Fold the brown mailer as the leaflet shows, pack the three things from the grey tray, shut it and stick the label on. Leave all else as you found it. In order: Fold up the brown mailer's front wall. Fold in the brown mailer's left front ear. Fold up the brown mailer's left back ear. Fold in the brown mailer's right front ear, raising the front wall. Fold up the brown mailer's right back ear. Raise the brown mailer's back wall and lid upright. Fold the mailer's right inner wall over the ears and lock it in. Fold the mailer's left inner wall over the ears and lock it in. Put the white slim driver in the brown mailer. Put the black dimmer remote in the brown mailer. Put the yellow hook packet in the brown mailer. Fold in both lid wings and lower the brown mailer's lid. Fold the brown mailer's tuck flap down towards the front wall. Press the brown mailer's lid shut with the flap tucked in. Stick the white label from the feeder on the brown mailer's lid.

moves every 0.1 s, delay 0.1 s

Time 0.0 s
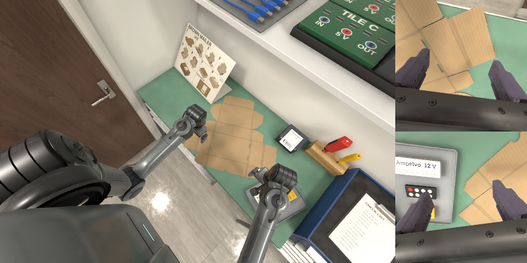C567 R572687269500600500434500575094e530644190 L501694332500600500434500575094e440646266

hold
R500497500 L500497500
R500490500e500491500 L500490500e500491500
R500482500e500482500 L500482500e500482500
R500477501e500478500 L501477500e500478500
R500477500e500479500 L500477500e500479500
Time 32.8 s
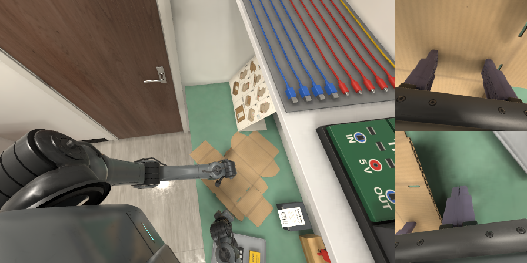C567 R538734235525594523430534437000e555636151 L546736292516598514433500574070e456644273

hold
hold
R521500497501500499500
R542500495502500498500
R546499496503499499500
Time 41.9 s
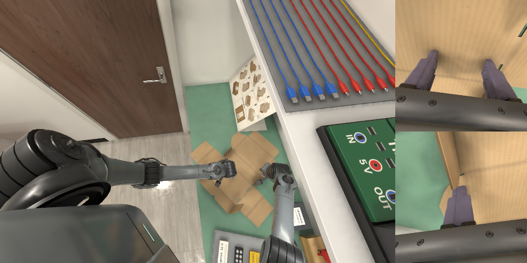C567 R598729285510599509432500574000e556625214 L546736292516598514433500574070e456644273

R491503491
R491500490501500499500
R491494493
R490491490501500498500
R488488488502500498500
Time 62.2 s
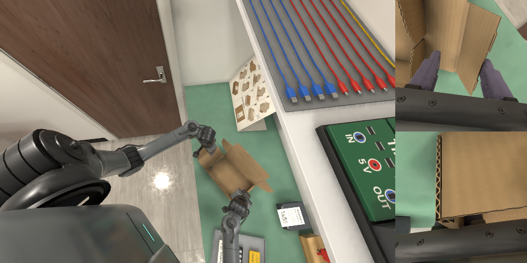C567 R567734260540586532438500579013e524646165 L516719320510599504438503578055e434643286

L477501522509500491470
L477506522508500490479
L481517518509500487500
L485526513511500486500
L491530508511500488500
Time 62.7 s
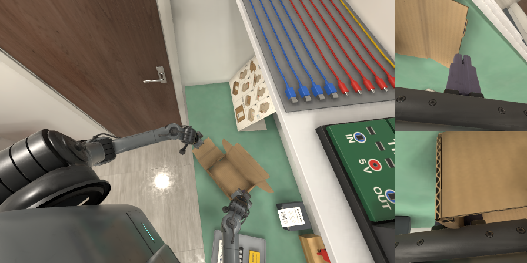C567 R567734260540586532438500579013e524646165 L506721331526594520438501578001e411636294

L499528505509500490500
L506518501505500494500
L508507498
L508501498
hold
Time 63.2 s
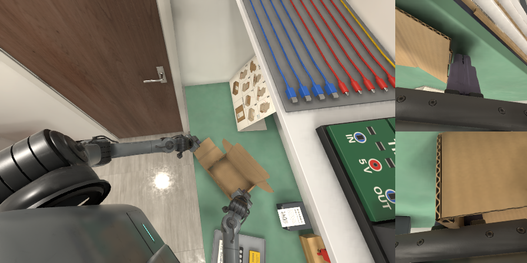C567 R567734259541586532438500579013e524646166 L505733335542585533438500579000e410636292

hold
hold
L508497496499500500507
L513492496499500500510
L515487494
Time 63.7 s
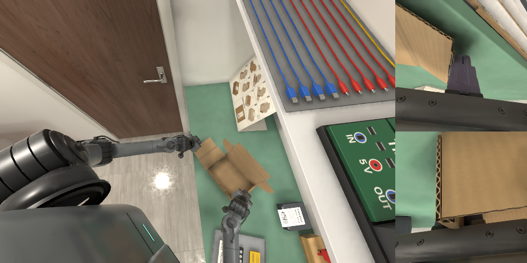C567 R567734259541586531439500579013e524646166 L506732334541585533438499579000e411637292

L515482491500500499526
L516474486
L514464485499500500522
L515461483e496498501
L518464478500500500518e501501500
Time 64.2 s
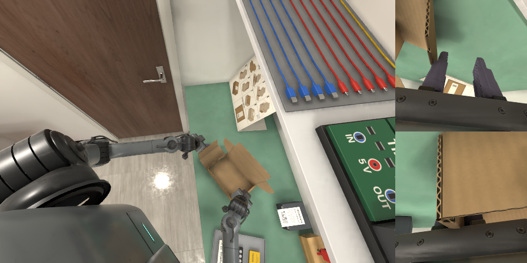C567 R567734259541586531439500579013e524646166 L514717329542585532439500579046e409636292

L523471472e508505497
L526480467499500500511
L529492463497502498500
L530503463494505495493
L524514471488510490500
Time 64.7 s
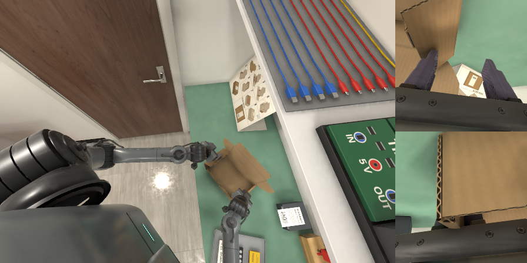C567 R567733259541586531439500579013e524646166 L528706312545584529441504580070e414638289

L517522478482515485490e506503493
L510524483482513487500e508501501
L507522486488509492493
L504521489496504498500
L500520495503498503489
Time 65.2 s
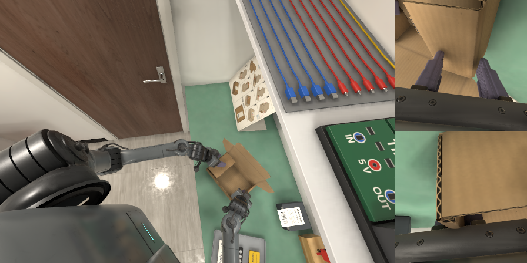C567 R567734260541586532438500579013e524646166 L536717301564577498461535585053e419641286

L499520498506495505500
L499522495506495506485
L498522497506495507500
L500519494506495507490
L498516496506494507487
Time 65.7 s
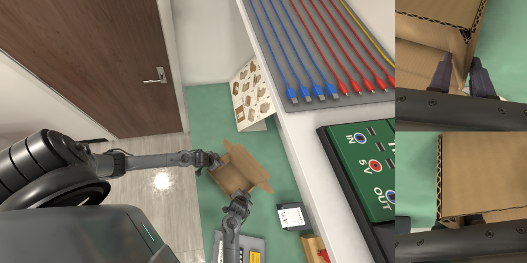C567 R567734259541586531439500579013e525646165 L535725303555582516449518584024e423643282

L498514496505494506487
L497514497505495506500
L496513498505496506500
L496514498504497505500
L496514498
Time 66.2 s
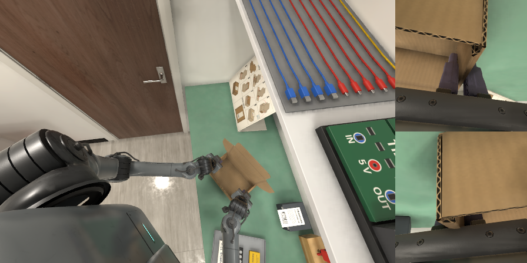C567 R567734260541586532438500579013e524646165 L534727305544584532439502579014e427644279

L496517498
L496520498
L495520497
R498512498 L495519496
L494519495
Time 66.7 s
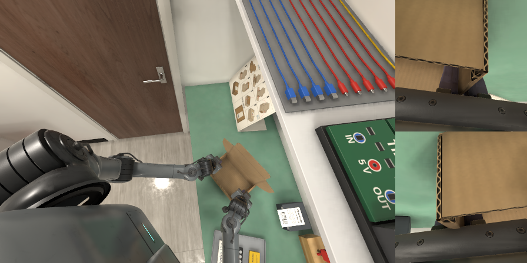C567 R567734260541586531438500579013e524646166 L534731305543584534438500579014e430645279

L492519494
L492519493
hold
L493517494
L493516494
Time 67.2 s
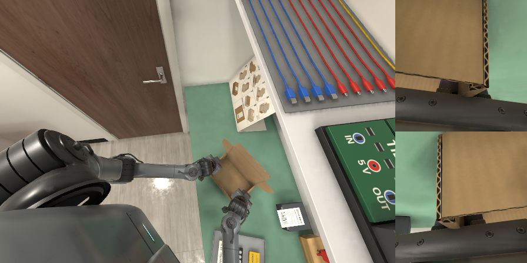C567 R567734260541586532438500579013e524646165 L534734305541585533438500578014e431645278

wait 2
R500509500501500498490 L495509496
R501506501 L498504498501501499511
L499503499
hold
R501505501
